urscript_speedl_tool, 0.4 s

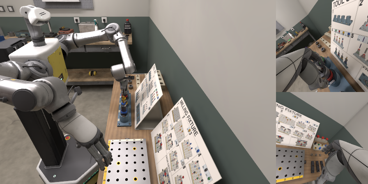R -143 441 322, 0 100 0, 86 0 -51, 104, tips 9 -10 133, 25 112 135, 7 113 135, -11 113 131. L -93 608 943, 1 100 0, -4 0 -100, 48, tips 13 -18 134, 25 -83 135, 6 -83 135, -12 -84 132. Base. Camera 735, 0 55 84, 100 0 0

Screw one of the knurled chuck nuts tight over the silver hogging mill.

speedl(in_tool([0.000, 0.000, 0.000, 0.00, 0.00, 0.00]), a=5) # right
rq_move(0) # right
set_thumb([0.000, 0.000, 0.000]) # right
set_index([0.000, 0.000, 0.000]) # right
set_middle([0.000, 0.000, 0.000]) # right
set_ring([0.000, 0.000, 0.000]) # right
speedl(in_tool([-0.001, -0.001, 0.000, 0.01, 0.01, -2.10]), a=5) # left
rq_move(137) # left
set_thumb([0.000, 0.000, 0.000]) # left
set_index([0.000, 0.000, 0.000]) # left
set_middle([0.000, 0.000, 0.000]) # left
set_ring([0.000, 0.000, 0.000]) # left
set_base([0.000, 0.000, 0.000])
